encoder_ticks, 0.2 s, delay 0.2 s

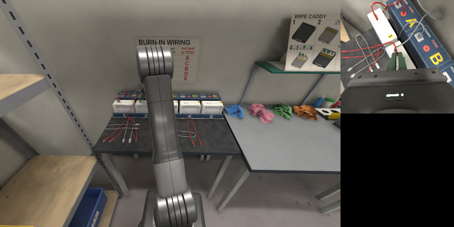R joints -17 41 62 34 55 -65, 681 239 158, 24 56 -79, 92 -39 0, 6. Torso joints 368. Base. Head 3 38. Camera -82 5 623, 79 4 -62, 5 -100 0
1857,2516,2758,2438,2678,1311,6,368,0,0,2048,2082,2480

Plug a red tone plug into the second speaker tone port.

1858,2525,2765,2451,2666,1297,0,368,0,0,2048,2082,2480
